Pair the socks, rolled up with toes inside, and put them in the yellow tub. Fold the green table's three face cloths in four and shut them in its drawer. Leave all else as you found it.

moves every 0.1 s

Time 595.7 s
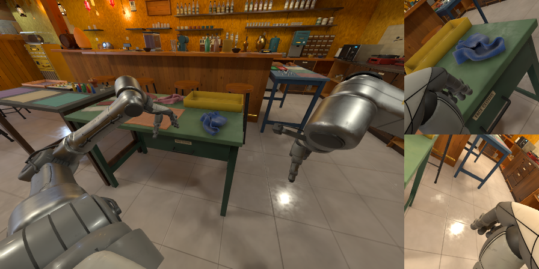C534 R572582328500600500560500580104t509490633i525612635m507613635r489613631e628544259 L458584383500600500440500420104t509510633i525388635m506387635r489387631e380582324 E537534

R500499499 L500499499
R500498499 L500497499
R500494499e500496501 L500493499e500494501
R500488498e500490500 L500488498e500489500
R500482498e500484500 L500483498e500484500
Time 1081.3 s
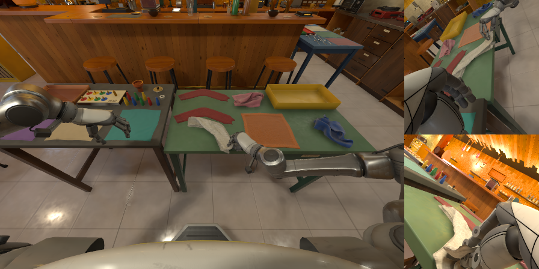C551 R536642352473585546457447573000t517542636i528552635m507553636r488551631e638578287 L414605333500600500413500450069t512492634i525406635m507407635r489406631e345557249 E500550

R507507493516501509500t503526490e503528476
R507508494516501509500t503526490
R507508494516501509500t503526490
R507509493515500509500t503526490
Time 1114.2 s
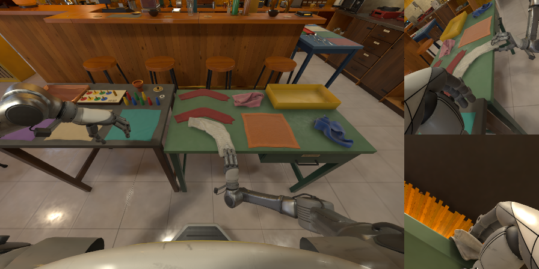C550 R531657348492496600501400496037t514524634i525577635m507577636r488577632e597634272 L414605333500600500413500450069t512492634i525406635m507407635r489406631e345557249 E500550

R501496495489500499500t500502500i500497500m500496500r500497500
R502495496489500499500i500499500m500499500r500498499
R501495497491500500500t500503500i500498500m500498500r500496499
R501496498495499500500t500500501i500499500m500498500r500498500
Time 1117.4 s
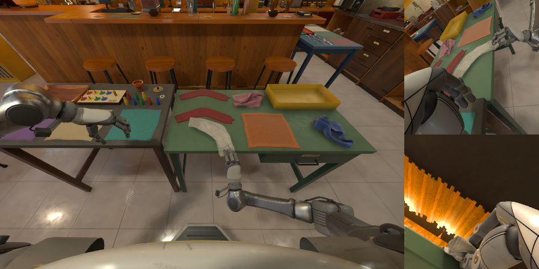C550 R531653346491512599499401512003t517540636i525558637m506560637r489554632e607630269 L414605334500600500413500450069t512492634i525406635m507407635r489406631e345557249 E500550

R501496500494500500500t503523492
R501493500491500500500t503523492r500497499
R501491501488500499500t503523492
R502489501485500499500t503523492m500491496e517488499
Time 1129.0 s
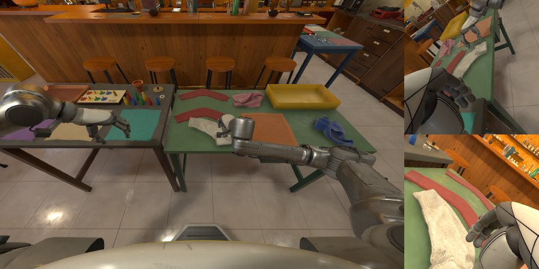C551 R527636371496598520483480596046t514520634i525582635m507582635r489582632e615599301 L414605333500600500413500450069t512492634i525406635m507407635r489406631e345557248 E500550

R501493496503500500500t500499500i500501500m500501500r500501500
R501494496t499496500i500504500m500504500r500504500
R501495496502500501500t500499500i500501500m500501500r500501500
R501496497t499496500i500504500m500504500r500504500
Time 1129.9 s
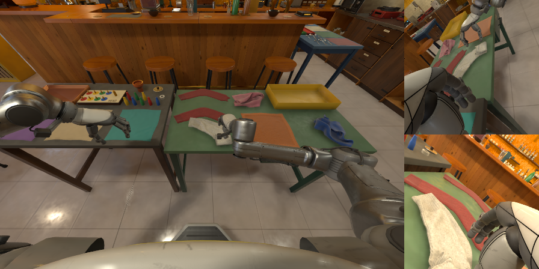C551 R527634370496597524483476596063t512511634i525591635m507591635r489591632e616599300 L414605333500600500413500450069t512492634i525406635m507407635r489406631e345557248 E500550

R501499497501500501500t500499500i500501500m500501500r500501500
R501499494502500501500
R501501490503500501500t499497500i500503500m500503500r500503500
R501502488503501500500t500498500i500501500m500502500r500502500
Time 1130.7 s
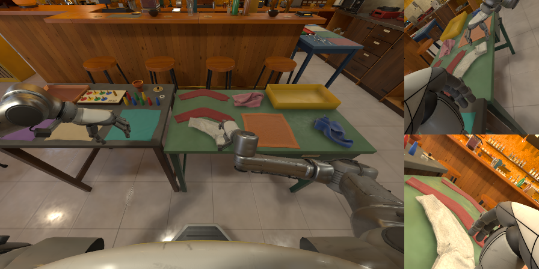C551 R527637362494594533485466593075t511505634i525597636m506597635r489598632e617606293 L414605333500600500413500450069t512492634i525406635m507407635r489406631e345557249 E500550

R502509488505501501500t499495500i500505500m500505500r500505500
R502509489506501501500t500497500i500503500m500503500r500503500
R502511489507500501500t499494500i500505500m500505500r500505500
R502513490508500501500t500497500i500503500m500503500r500503500
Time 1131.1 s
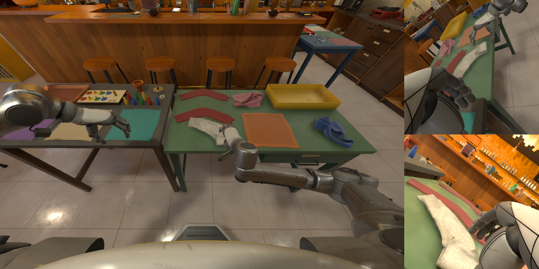C551 R528641358494591542486458590086t510500634i525602636m506602635r488602632e618610287 L414605333500600500413500450069t512492634i525406635m507407635r489406631e345557249 E500550

R502516490508500501500t499495500i500505500m500505500r500505500
R502518491508500502500i500503500
R502519493508500502500t499496499i500505500m500505500r500505500e500512482
R501518494508500501500i500503500e499510485
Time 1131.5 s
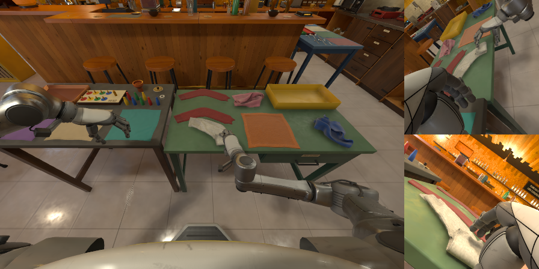C550 R528648356492585552488447584096t510495634i525608636m506607635r488608632e618616278 L414605333500600500413500450069t512492634i525406635m507407635r489406631e345557249 E500550

R501518495507500501500t500497500i500503500m500503500r500503500e497510487
R501518496506500501500e497509488
R501518497505500501500
R501517497505500501500t500501500i500499500m500499500r500499500
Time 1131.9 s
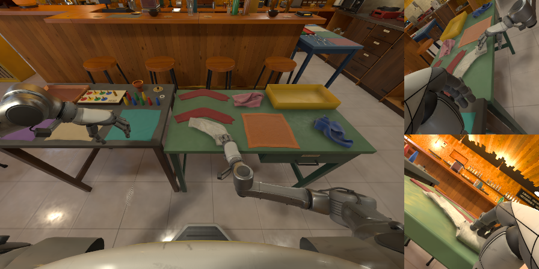C550 R528656355491580559488440579100t509493634i525610636m506609635r488610632e617620273 L414605333500600500413500450069t512492634i525406635m507407635r489406631e345557249 E500550

R500514495507501501500t500504501i500497501r500496500
R499509492510503501500t500500499i500499500r500500499
R498506490511505501500t500502500i500497500m500497500r500498500
R496505489512506501500t500502500i500498500m500499500r500496500
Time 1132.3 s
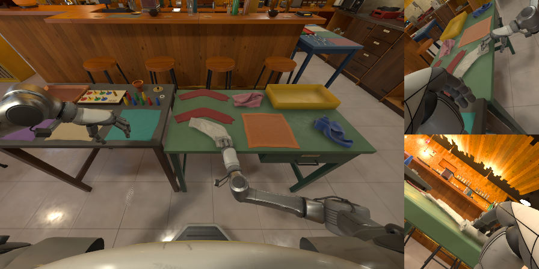C550 R527659352494571570493430571097t510495634i525608635m506608635r488608631e614626268 L414605333500600500413500450069t512492634i525406635m507407635r489406631e345557249 E500550

R494504489512506501500t500500499i500499500r500498500
R493504490512506501500t500503500i500496500m500496500r500496500e482514495
R494503491513505501500t501503500i500495500m500495500r500495500
R496501493513505501500t501505500i500495500m500495500
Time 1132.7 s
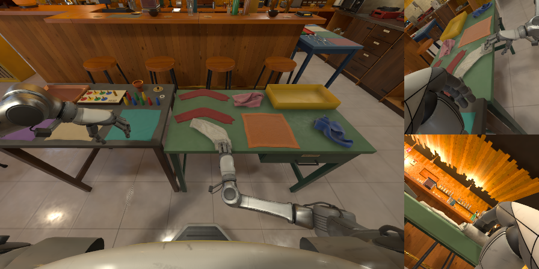C550 R525660349499557582499418557090t510499634i525604635m506605635r488603631e607631264 L414605333500600500413500450069t512492634i525406635m507407635r489406631e345557249 E500550

R498501494513504500500t501504500i500495500m500495500r500495500
R498502495513504500500t501504500i500495500m500495500r500495500
R498502495513503500500t501505500i500495500m500495500r500495500
R497502495513503500500i500494500m500495500r500495500
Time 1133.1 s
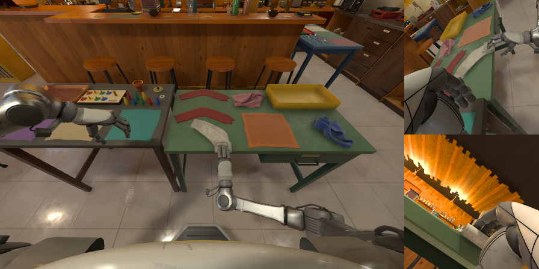C550 R524660347503540591501409540078t511505634i525599635m506599635r488598631e601635264 L414605333500600500413500450069t512492634i525406635m507407635r489406631e345557249 E500550

R498502496513503499500t501504500i500494500m500495500r500495500
R499502497513503499500t501505500i500494500m500495500r500495500
R499501497512503500500m500495500
R500501498510503500500m500499500r500496500
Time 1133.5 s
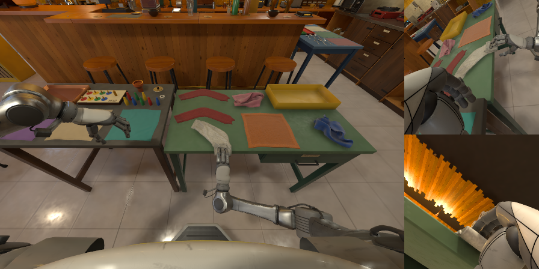C550 R523660346508523597502403523068t512510634i525593635m506594635r488593631e594638265 L414605333500600500413500450069t512492634i525406635m507407635r489406631e345557249 E500550

R500500499507502500500t500508500i499494500m500497500r500495500
R500500499505501500500t500501500i500497500r500499500
Rt500504500i500497500r500498500
Rt500497500i500499500m500498500r500501500
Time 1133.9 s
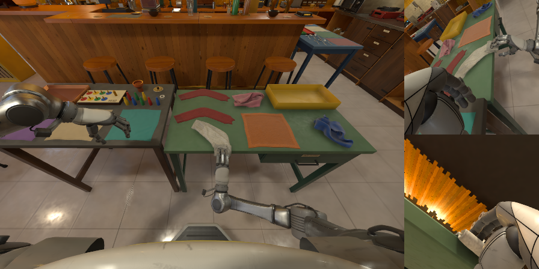C550 R523660346509517598502401517062t512513634i525591635m506592635r489591631e591639265 L414605333500600500413500450069t512492634i525406635m507407635r489406631e345557249 E500550

hold
Rm500498500
Rt500499500
hold
Rt500502500r500498500
R501499500501501500500t500507500i500496500m500498500r500494500
Rt500503500i500497500m500497500r500497500
R501499499502500500500t500503500i500497500m500498500r500496500
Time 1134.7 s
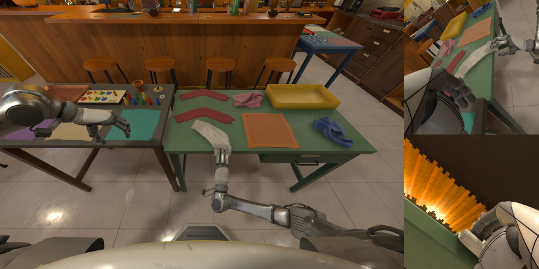C550 R523660347510516598502401516058t513515634i525590635m506590635r489588631e590639265 L414605333500600500413500450069t512492634i525406635m507407635r489406631e345557249 E500550

R501499499502500499500t500507500i500494500m500496500r500496500
R501498499503500499500t500502500i500497500m500497500r500498500
R501497499503500500500t500503500i500495500m500495500r500496500
R501498499503500500500i500495500m500495500r500497500
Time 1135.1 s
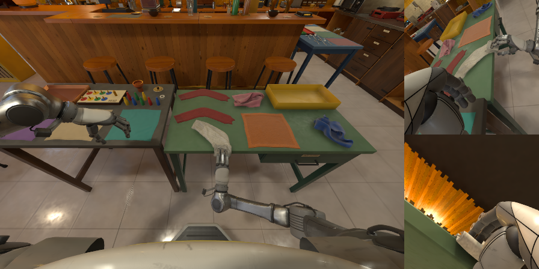C550 R523659346510513599501401513052t513519634i525587635m506587636r489585631e590639266 L414605333500600500413500450069t512492634i525406635m507407635r489406631e345557249 E500550

R501498499503501500500t501503500i500495500m500495500r500495500
R501497499503501500500t501503500i500495500m500495500r500496500
R501497499502500500500t501504500i500495500m500494500r500495500
R501497499i500495500m500494500r500496500
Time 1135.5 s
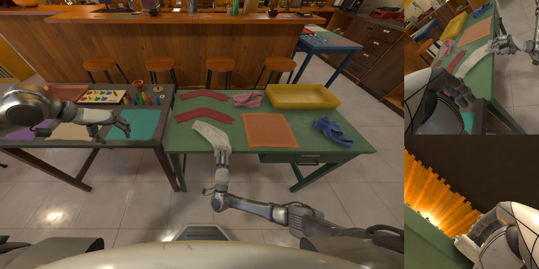C550 R523658346510509599501400509043t514522634i525582636m506581636r489580631e589639267 L414605333500600500413500450069t512492634i525406635m507407635r489406631e345557249 E500550

R501497499501500500500t501503500i500495500m500494500r500495500
R501496499t501503500i500494500m500494499r500496500
R501496499501500500500t501504500i500494500m500494499r500495500
R501496499i500494499m500494499r500496500
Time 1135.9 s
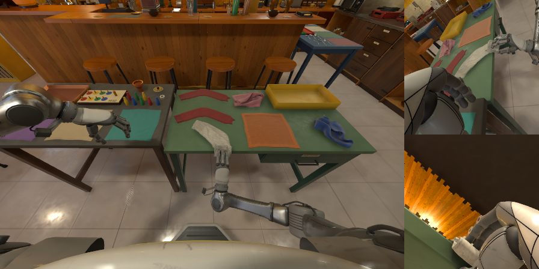C550 R523657346510508599501400508033t515526634i525576636m506575635r489574631e590639267 L414605333500600500413500450069t512492634i525406635m507407635r489406631e345557249 E500550

R501496499t501504500i500494500m500495500r500495500
R501497499t501504500i500494500m500495500r500495500
R501497499i500495500m500495500r500495500
R501497499499500500500t501504500i500493500m500495500r500496500
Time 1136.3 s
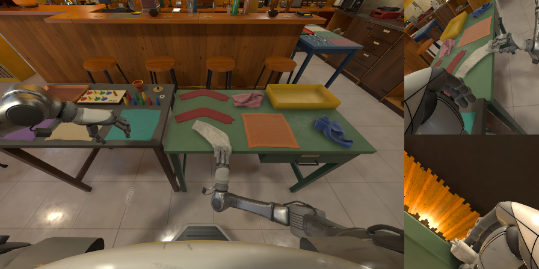C550 R523655346510508599501400508023t515530634i525570636m506569636r489568631e590638267 L414605333500600500413500450069t512492634i525406635m507407635r489406631e345557249 E500550

R501496499t501506501i500493500m500494500r500495500
R501496499499500500500t501504500i499493499m500494499r500495500
R501497499499500500500t501505500i499493499m500494499r500495500
R501498499t501506499m500495499
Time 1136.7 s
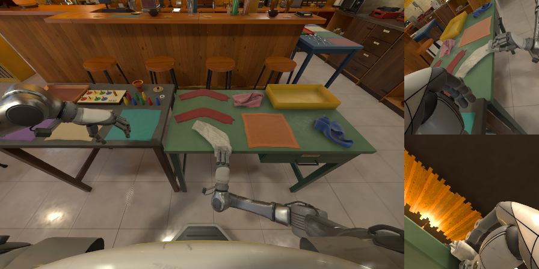C550 R523654346510509599500400509013t516535635i525564636m506564635r489562632e592638267 L414605333500600500413500450069t512492634i525406635m507407635r489406631e345557249 E500550

R501498499499500500500t501505500i500493500m500495500r500495500
Rt501505500i500492499m500494500r500494500
R500499500t501506500i500491499m500494499r500494500
Rt501506499i499495498m500492498r500493499
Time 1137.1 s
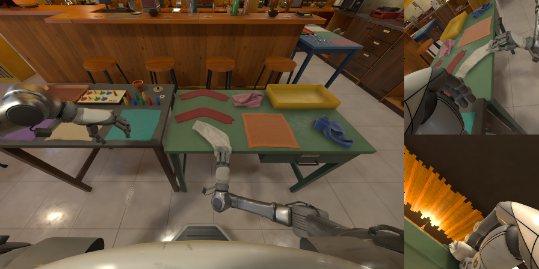C550 R523654346510510599500401510008t516537636i526561637m506561637r489557632e592638267 L414605334500600500413500450069t512492634i525406635m507407635r489406631e345557249 E500550

Rt501503499m500492498
R501500500t501509498i498492498m500496498
Rt502516496i498488497m500496497
Rt503522493i497484495m499494496
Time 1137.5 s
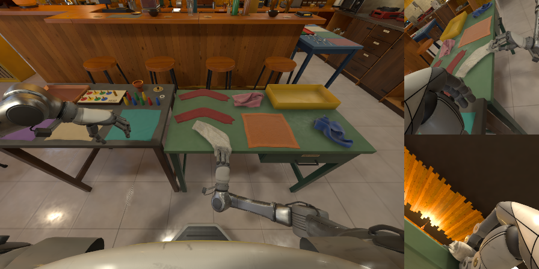C550 R523653346510510599500401510006t516537636i526560637m507560637r489553632e592638267 L414605334500600500413500450069t512492634i525406635m507407635r489406631e345557249 E500550

Rt503523492i496484494m499492496
Rt503523492
Rt503522492
Rt503522492
R501499500498500501500t503522492
R501496500495499501500t503522492
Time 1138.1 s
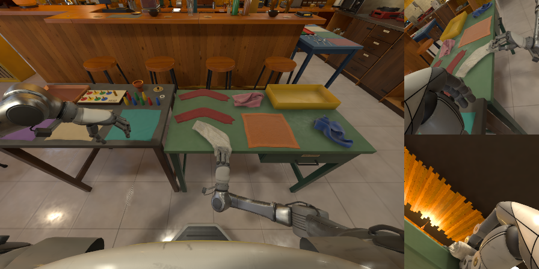C550 R523653346510511599501401511005t516539635i525559637m506560636r489553632e592638267 L414605334500600500413500450069t512492634i525406635m507407635r489406631e345557249 E500550

R501492501492498501500t503522492e511495501
R501490501489498501500t503522492
R501487502487498501500t503522492
R502485501485498501500t503522492
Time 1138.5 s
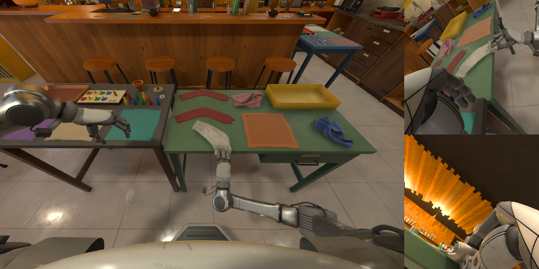C550 R523650346508526596501403526005t516538635i525559637m506560636r489553632e598636265 L414605333500600500413500450069t512492634i525406635m507407635r489406631e345557249 E500550

R501483502484497502500t503522492
R501484502483497502500t503522492
R501486503484497501500t503522492
R501487503484497501500t503522492e511493503
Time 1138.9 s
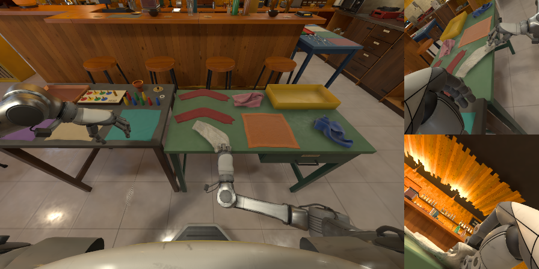C550 R523645347503548588502412548005t516538635i525558637m506560636r489552631e604633263 L414605333500600500413500450069t512492634i525406635m507407635r489406631e345557249 E500550

R501487504484496500500t503522492
R501488505483496500500t503522492
R500489505484496500500t503523492
R500489506484496500500t503523492
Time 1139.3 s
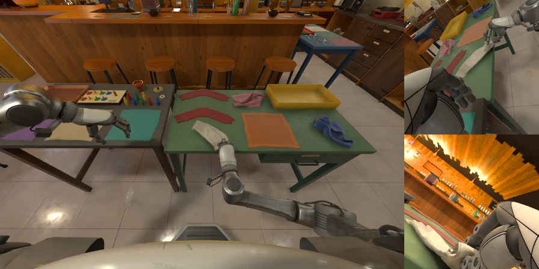C550 R523642349498568573498427568005t516538635i525558637m506559636r489552631e607631266 L414605333500600500413500450069t512492634i525406635m507407635r489406631e345557249 E500550

R501490507484496499500t503523492
R501491507483496499500t503523492e504489521
R500491507483496499500t503523492e503488524
R500492507483496499500t503523492e502487525
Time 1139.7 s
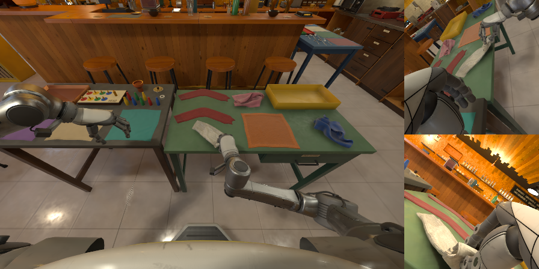C550 R522639352495583555493445583005t516538635i525558637m506559636r489552631e608627273 L414605333500600500413500450069t512492634i525406635m507407635r489406631e345557249 E500550

R500493507484496499500t503523492e502485526
R500494508484496498500t503523492
R499494509483495497500t503523492
R499494510483495497500t503523492
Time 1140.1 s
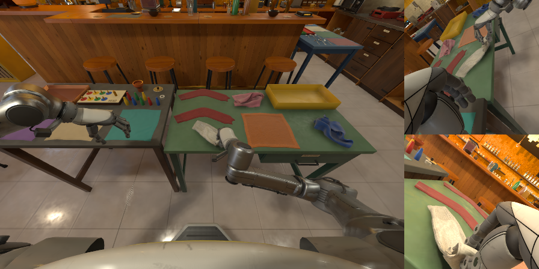C550 R522637355495594534486466593004t516538635i525557637m506559636r489552631e609620284 L414605333500600500413500450069t512492634i525406635m507407635r489406631e345557249 E500550

R499495510484495497500t503523492
R499496510484495497500t503523492
R499496510483495497500t503523492
R499496510483496497500t503523492
